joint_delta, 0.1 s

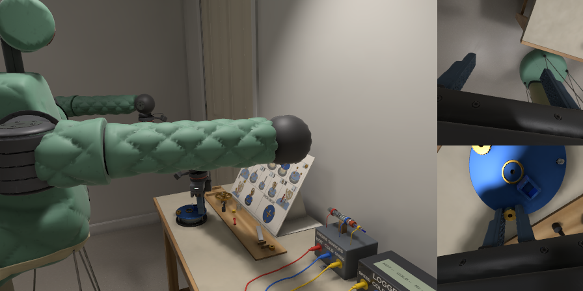R joints 89 14 -109 113 -100 74 -47, 561 137 55, 3 -2 -100, 51 86 0, 17. L joints 109 98 -109 136 87 -91 39, 461 504 212, 0 0 -100, 0 -100 0, 100. Torso joints 690. Base. Camera 178 -965 615, 37 89 -26, 92 -40 -5

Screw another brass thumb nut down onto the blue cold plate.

R480505519498492524780483 B500500500
